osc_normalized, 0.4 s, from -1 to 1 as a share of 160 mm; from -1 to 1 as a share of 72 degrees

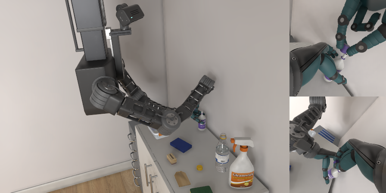R 527 55 171, 1 -1 -100, -25 97 -2, 6, tips 14 34 124, 24 54 125, 6 55 125, -10 43 56. L 572 65 80, 86 -23 -46, -26 -97 0, 84, tips 15 2 124, 21 -96 126, 4 -97 125, -12 -97 122. Base. Camera 231 -1313 955, 0 90 -44, 100 -4 -9

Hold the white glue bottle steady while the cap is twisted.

[0.000, 0.000, 0.000, 0.000, 0.000, 0.000, 1.00, 0.000, 0.000, 0.000, 0.000, 0.000, 0.000, 0.000, 0.000, 0.000, 0.000, 0.000, 0.000, 0.000, 0.000, 0.000, 0.000, 0.000, 0.000, -0.42, 0.001, -0.032, 0.000, 0.000, 0.015, 0.000, 0.000, 0.031, 0.000, 0.000, 0.031, 0.000, 0.000, 0.000, 0.000]
